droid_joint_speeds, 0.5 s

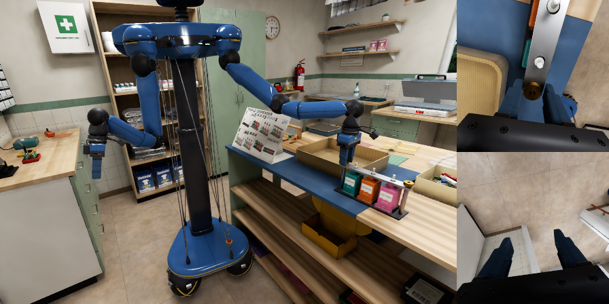R joints 46 -3 134 0 -112 34, 326 -471 181, 22 -23 -95, 96 20 18, 69. L joints 30 49 48 0 -97 162, 613 525 143, 0 0 -100, 21 -98 0, 36. Torso joints 796. Base. Camera 1264 -247 555, -88 32 -36, 36 93 -5

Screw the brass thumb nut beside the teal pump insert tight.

[0.00, 0.00, 0.00, 0.00, 0.00, 0.00, 0.27, 0.00, 0.00, 0.00, 0.00, 0.00, 0.01, 0.78, 0.000, 0.000, 0.000, 0.000]
